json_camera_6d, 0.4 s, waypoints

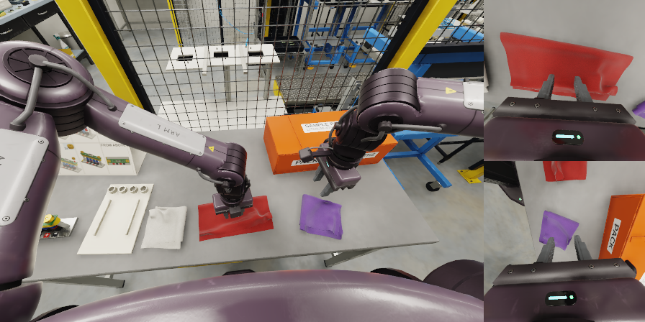R 224 68 507, 0 60 80, -17 -79 59, 39. L -27 175 606, 0 61 79, 97 -18 14, 39. Base. Head -6 53. Camera 628, 0 -60 -80
{"right": {"position": [0.224, 0.068, 0.507], "rotation": [-0.986, 0.133, -0.099, -0.166, -0.787, 0.594], "gripper": 0.039}, "left": {"position": [-0.027, 0.175, 0.606], "rotation": [-0.232, -0.772, 0.591, 0.973, -0.182, 0.144], "gripper": 0.039}, "base": [0.000, 0.000, 0.000], "head": [-0.099, 0.919]}

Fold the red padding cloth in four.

{"right": {"position": [0.224, 0.069, 0.507], "rotation": [-0.986, 0.133, -0.098, -0.166, -0.787, 0.594], "gripper": 0.039}, "left": {"position": [-0.023, 0.185, 0.622], "rotation": [-0.164, -0.786, 0.595, 0.986, -0.130, 0.100], "gripper": 0.039}, "base": [0.000, 0.000, 0.000], "head": [-0.098, 0.919]}
